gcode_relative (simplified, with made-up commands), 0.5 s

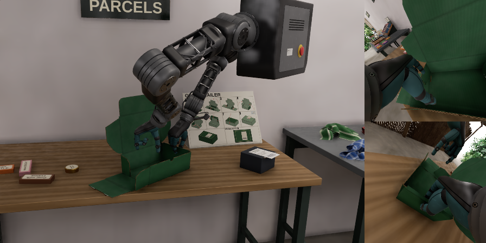R 370 74 68, 8 -3 -100, 11 99 -2, 0, tips 16 39 123, 16 59 125, 7 45 64, -10 42 57. L 369 279 132, 8 -16 -98, -94 -35 -2, 52, tips 15 0 125, 15 -89 126, 6 -44 74, -10 -40 66. Base. Camera -553 1281 597, 58 -78 -25, -80 -60 3

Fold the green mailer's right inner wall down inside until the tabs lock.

T1 G91 G1 X0.0 Y0.0 Z0.0 A0.0 B0.0 C0.0 S0.1
T1 M100 (thumb) 0.6 1.1 -0.5
T1 M100 (index) 0.9 -2.0 -1.0
T1 M100 (middle) 0.0 0.0 -1.0
T2 G91 G1 X7.9 Y-29.2 Z-2.6 A-10.1 B-1.9 C-10.5 S27.9
T2 M100 (thumb) 0.1 -14.4 0.3
T2 M100 (index) 0.1 11.3 0.1
